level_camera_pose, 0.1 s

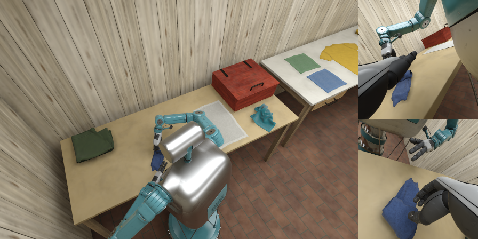R -205 1409 856, 0 100 5, -33 4 -94, 25, tips 15 27 125, 21 67 126, 4 67 126. L -154 1444 627, 38 85 35, -11 42 -90, 29, tips 56 -104 74, 27 -144 96, 4 -153 102. Base. Camera 2299, -3 78 62, 100 4 0
R449852464500600505467504406025t500500500i500500500m500500500 L461861407538585535489542410029t500500500i500500500m500500500 B500500500

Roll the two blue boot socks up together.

R449852467497600494464493407025t500499501 Lt499500500
